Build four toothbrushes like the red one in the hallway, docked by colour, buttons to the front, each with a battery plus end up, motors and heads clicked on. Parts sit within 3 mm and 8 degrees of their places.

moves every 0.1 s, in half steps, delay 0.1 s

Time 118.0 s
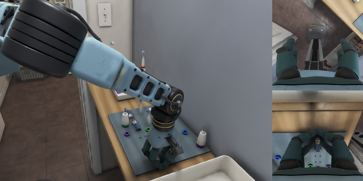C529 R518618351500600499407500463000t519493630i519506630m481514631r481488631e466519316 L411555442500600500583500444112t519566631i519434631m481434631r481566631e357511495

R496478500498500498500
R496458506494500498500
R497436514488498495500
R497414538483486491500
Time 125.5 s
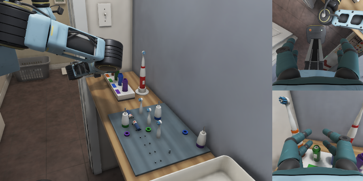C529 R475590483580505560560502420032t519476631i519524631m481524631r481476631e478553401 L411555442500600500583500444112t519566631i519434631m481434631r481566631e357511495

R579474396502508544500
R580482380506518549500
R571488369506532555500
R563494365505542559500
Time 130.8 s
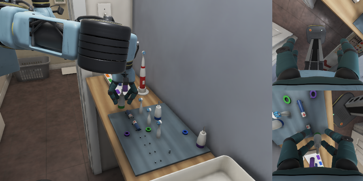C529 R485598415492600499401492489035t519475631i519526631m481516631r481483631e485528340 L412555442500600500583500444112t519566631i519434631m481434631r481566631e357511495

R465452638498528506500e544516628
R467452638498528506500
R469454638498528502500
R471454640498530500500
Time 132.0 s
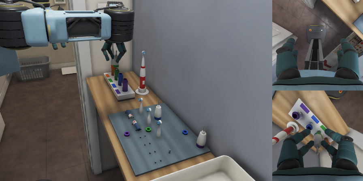C529 R472582479497600498409498541035t519475631i519526631m481516631r481483631e483528403 L411555442500600500583500444112t519566631i519434631m481434631r481566631e358511495

R496530528
R499520510
hold
hold
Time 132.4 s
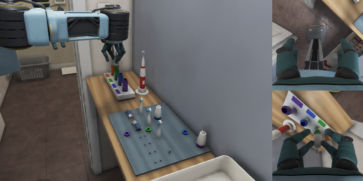C529 R472586483500600499412500547035t519475631i519526631m481516631r481483631e481530407 L411555442500600500583500444112t519566631i519434631m481434631r481566631e357511495

hold
hold
R498504498502500498500
R498510496
R498516496
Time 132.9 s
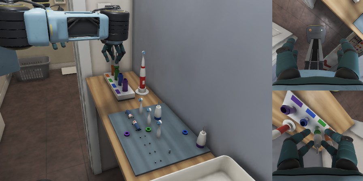C529 R472586483500600500412500547035t519475631i519526631m481516631r481483631e481530406 L411555442500600500583500444112t519566631i519434631m481434631r481566631e357511495

R498518496502500500500
R498518496
R498516498
R498514498
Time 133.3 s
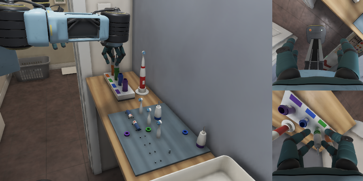C529 R472589483500600501412500547035t519475631i519526631m481517631r481484630e481532406 L411555442500600500583500444112t519566631i519434631m481434631r481566631e357511495

hold
hold
hold
R496508498
R496516498
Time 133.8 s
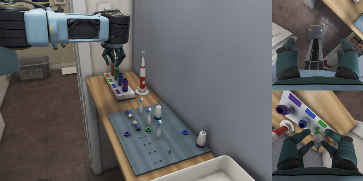C529 R472590483500600501412499547035t519475631i519526631m481517631r481484630e481532406 L411555442500600500583500444112t519566631i519434631m481434631r481566631e357511495

R498524500
R498534498
R500538500
R500542498
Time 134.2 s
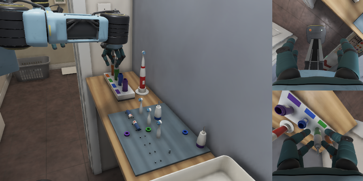C529 R472591483500600503412499547035t519475631i519526631m481517630r481484630e481533406 L411555442500600500583500444112t519566631i519434631m481434631r481566631e357511495

hold
R500536498
R500526498
R502512498
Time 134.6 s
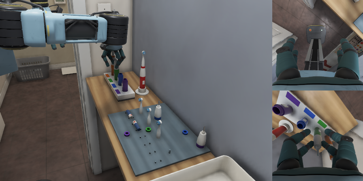C529 R471592483501600504412499547035t519475631i519526631m481516629r481483629e481533405 L411555441500600500583500444112t519566631i519434631m481434631r481566631e357511495

R502498498
R500488498
R498482498e497486508
R496478498
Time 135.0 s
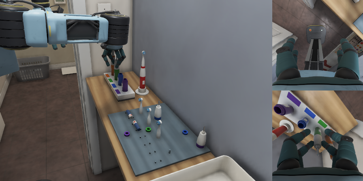C529 R472591483500600502412499547035t519475631i519526631m481517630r481483630e481533406 L412555442500600500583500444112t519566631i519434631m481434631r481566631e357511495

hold
hold
R496492498
hold
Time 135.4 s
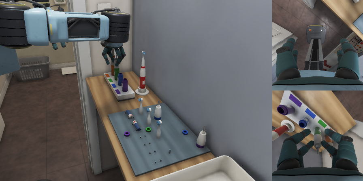C529 R472589482500600501412499547035t519475631i519526631m481517630r481484630e481531406 L411555442500600500583500444112t519566631i519434631m481434631r481566631e357511495

hold
hold
R498506498
R498512498
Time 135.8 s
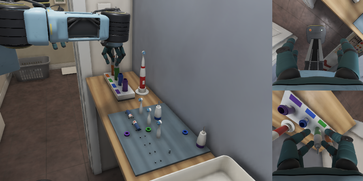C529 R472589483500600501412499547035t519475631i519526631m481517630r481484630e481531406 L411555442500600500583500444112t519566631i519434631m481434631r481566631e357511495

R498514498
R498510498
R498506498
hold
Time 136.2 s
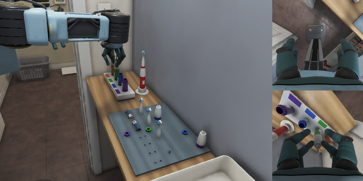C529 R472591483500600501412499547035t519475631i519526631m481517630r481484630e481532406 L411555442500600500583500444112t519566631i519434631m481434631r481566631e357511495

hold
R496500500m500501499r500499499
Rm500512499r500488499
Rm500511499r500489499
Rm500512499r500488499
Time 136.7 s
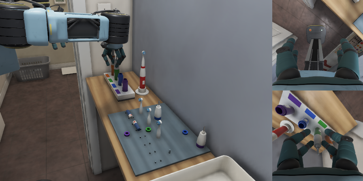C529 R472591483500600501412499547035t519475631i519526631m481522630r481478630e481532406 L411555442500600500583500444112t519566631i519434631m481434631r481566631e357511495

Rm500504501r500496501
Rm500499501r500501501
hold
Rm500497501r500503501
hold
